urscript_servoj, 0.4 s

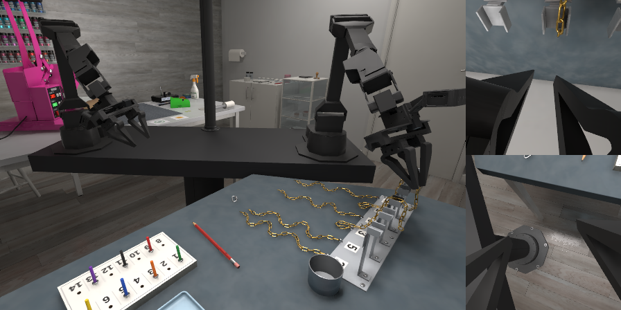R joints 44 6 108 33 42 122, 336 -100 962, 7 57 -82, 99 -15 -2, 66. L joints 5 8 106 -33 41 60, 532 506 961, 49 32 -81, -57 82 -2, 21. Camera 974 209 1180, -92 -8 -37, -9 100 0
servoj([0.7657, 0.1075, 1.8892, 0.5839, 0.7336, 2.1329]) # right
rq_move(0) # right
servoj([0.0794, 0.1364, 1.8558, -0.5780, 0.7177, 1.0441]) # left
rq_move(173) # left

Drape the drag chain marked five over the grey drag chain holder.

servoj([0.3274, 0.0744, 1.9722, -0.6853, 0.7768, 1.3045]) # left
